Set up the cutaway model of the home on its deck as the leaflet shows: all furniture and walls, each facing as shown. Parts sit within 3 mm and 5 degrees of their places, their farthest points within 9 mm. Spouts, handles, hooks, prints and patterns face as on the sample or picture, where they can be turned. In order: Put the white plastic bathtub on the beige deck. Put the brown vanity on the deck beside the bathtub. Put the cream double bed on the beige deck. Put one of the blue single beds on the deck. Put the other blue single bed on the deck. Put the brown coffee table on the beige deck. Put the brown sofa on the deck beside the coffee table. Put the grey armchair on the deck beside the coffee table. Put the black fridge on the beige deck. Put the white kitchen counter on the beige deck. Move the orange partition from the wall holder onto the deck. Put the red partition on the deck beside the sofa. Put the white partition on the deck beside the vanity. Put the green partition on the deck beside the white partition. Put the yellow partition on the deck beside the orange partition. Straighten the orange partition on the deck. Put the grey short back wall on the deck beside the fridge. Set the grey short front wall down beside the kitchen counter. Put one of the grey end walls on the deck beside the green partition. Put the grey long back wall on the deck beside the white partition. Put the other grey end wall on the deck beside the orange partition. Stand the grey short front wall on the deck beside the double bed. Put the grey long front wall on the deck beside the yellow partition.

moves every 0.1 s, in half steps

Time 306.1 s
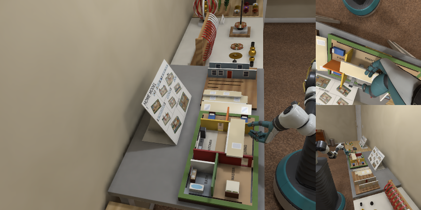C539 R578725475419526553522597486026t515526624i524567625m506568625r490540566l478539560e658694508

R507504495507464514500
R505512494507464514500
R505538494507466514500
R504562495506472513500
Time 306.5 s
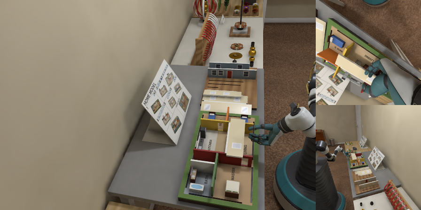C539 R578730473407515532515599495026t515526624i524567625m506568625r490540566l478539560e665701514

R503568498503482508500
R502554499
R503530501498496501500
R503510501
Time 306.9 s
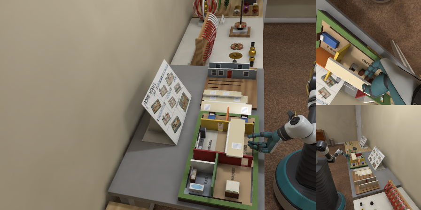C539 R578740472404513527512599497026t515526624i524567625m506568625r490540566l478539560e667704517

hold
hold
R493500505500502500500
R483502507
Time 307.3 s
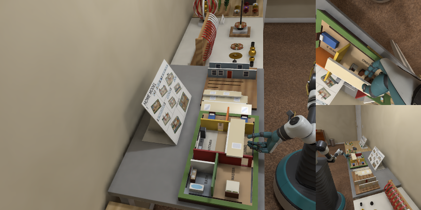C539 R577741473405513527512599496026t515526624i524567625m506568625r490540566l478539560e667704517

R477502509
R479498508
R480496506
R482496505
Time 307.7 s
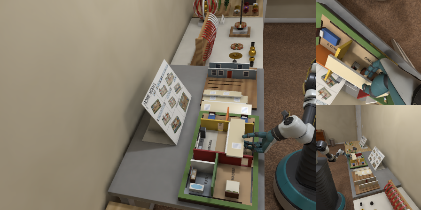C539 R572741474405513527512599496026t515526624i524567625m506568625r490540566l478539560e663703518

R489496505
R493496505
hold
hold
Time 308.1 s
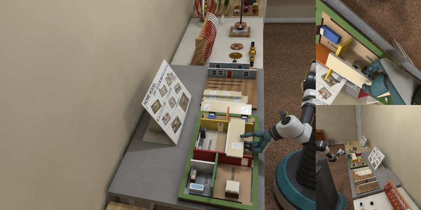C539 R570741475405513527512599496026t515526624i524567625m506568625r490540566l478539560e662702518

hold
Rt500505500i500495500m500495500
hold
Rt500505500i500494500m500495500
Rt500504500i500494500m500495500
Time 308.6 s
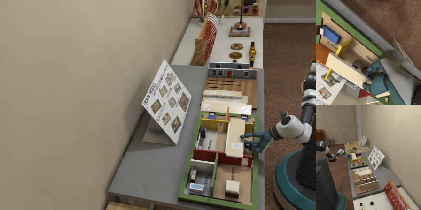C539 R570741475405513527512599496015t515532624i524561626m506562625r490540566l478539560e662702518

Rt500504500i500494500m500495500
Rt500504500m500495500
Rt500504500i500500499
Rt500505498i499496498m500498498r500500499l501500499
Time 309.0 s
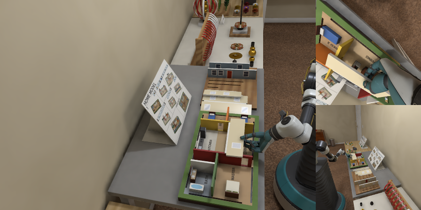C539 R571741475405513527512599496007t515536625i524558625m507557626r490540566l478539560e662702518

Rt501512495i499493497m499495496r500500497l501500497
Rt502516493i498490497m499492496
Rt502521491i498489496m499490495r500500497l501500497
Rt503522490i497488495m499489495r500500497
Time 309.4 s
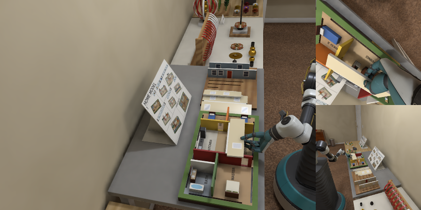C539 R571741475405513527512599496003t515538623i524556625m506556624r490540562l479539556e662702518

Rt503523490i497487495r500500497l500500498
Rt502518494m500489495
Rt503519493
hold
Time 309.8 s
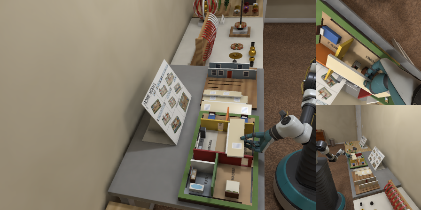C539 R571741475405513527512599496003t515537624i523555625m506555624r490540560l479539555e662702518

Rt503521492
Ri498489495
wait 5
R503486501
R503474501
R503464501
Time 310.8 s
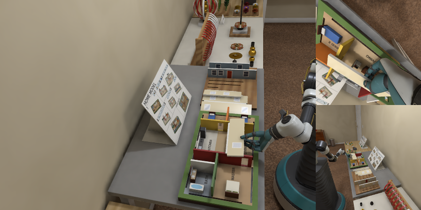C539 R570739475405513527512599496003t515537624i522555625m507555624r490540560l479539555e662702518

R502462503499504498500
R498460508498512494500
R494458516497522492500
R489464522495530489500
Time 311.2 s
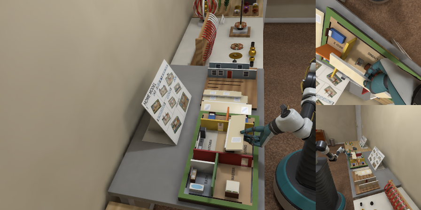C539 R570732476407517534516599494003t515537624i522555625m506554624r490540560l479539555e660701516

R488476528494534485500
R488482528493536483500
R486484529491538484500
R486484529490538485500
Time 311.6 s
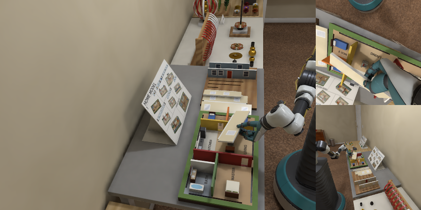C539 R567729483421528554524596484003t515537624i522555625m506554624r490540560l479539555e651695513

R486486529488538486500
R487486526486538487500
R484486526486536487500
R484484526488536489500
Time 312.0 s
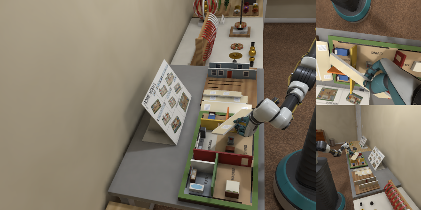C539 R565728489441541570526591469003t515537624i522555625m506554624r490540560l479539555e642688512

R485484527488536489500
R483484529486538490500
R482486527484538491500
R482486527483536493500
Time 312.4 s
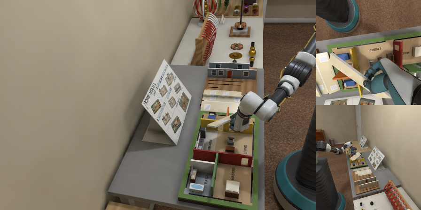C539 R561726495464551578523586454003t515537624i522555625m506554624r490540560l479539555e633680513

R484486526481536494500
R482484527482536495500
R482484527482536495500
R482486527483536497500
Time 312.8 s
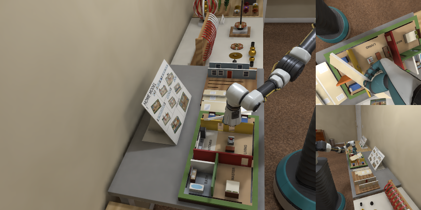C539 R558724500486562577512578439003t515537624i522555625m506554624r490540560l479539555e626675517

R482486527482538498500
R481486525482538498500
R481484525481536501500
R482486527482536503500
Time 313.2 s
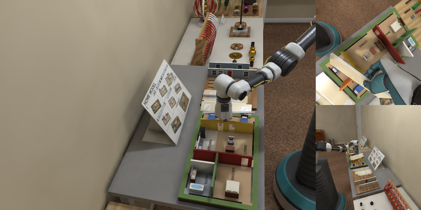C539 R554723505507572569495570428003t515537624i522555625m506554624r490540560l479539555e620672523

R484486526484534501500
R491488516490522502500
hold
hold
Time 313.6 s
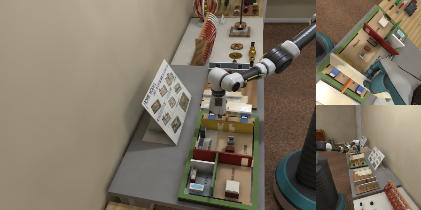C539 R552722508517577562482564425003t515537624i522555625m506554624r490540560l479539555e618672529

R504496499500500500500
hold
hold
R496490512494514502500
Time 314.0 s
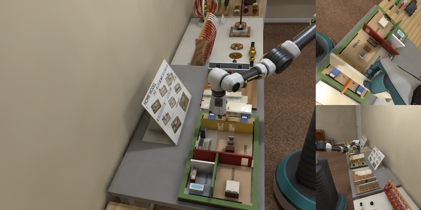C539 R552722507517577562482564425003t515537624i522555625m506554624r490540560l479539555e618672529

R488488521486528505500
R481486528483536507500
R481486525483538507500
R483486524483538507500
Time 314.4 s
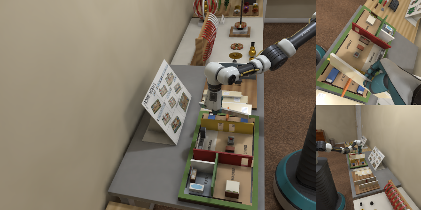C539 R548720511526583549463555425003t515537624i522555625m506554624r490540560l479539555e615673538

R483486521484538509500
R483486521485538510500
R482486523485538510500
R483488521486536512500
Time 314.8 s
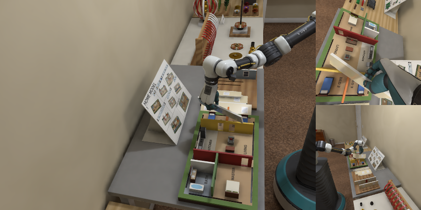C539 R544719515531590531441544433003t515537624i522555625m506554624r490540560l479539555e614675550

R483486521487536514500
R482486520487536514500
R482486520489538515500
R483488517489538515500
